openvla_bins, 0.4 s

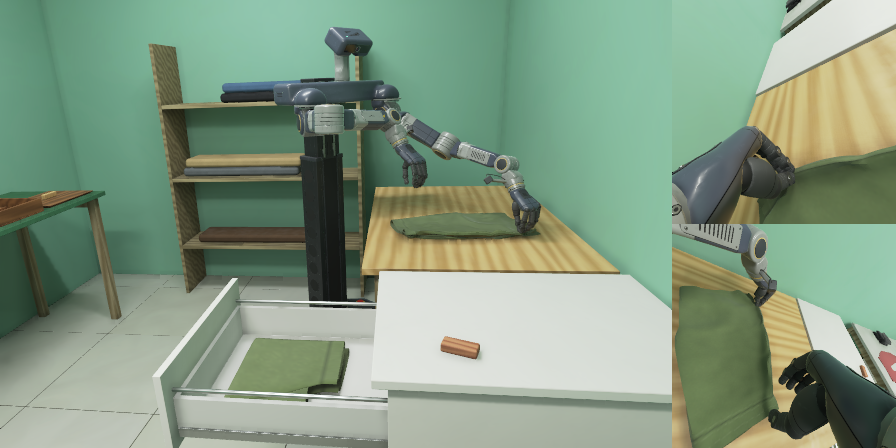R 277 -150 1613, -3 93 36, 74 26 -62, 37, tips 15 21 125, 21 73 125, 4 73 125, -12 73 122, -28 75 109. L 648 17 1567, 4 95 30, -35 -27 90, 0, tips 16 -39 125, 21 -50 126, 6 -50 126, -13 -47 122, -27 -49 109. Base. Camera 747, -4 -95 -30

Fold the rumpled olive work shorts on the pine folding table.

128 128 128 128 128 128 98 128 128 128 128 128 128 128 128 128 128 128 128 128 128 128 128 129 127 128 128 128 0 128 128 128 128 128 128 128 128 128 128 128 128 128 128 128 128 128 128
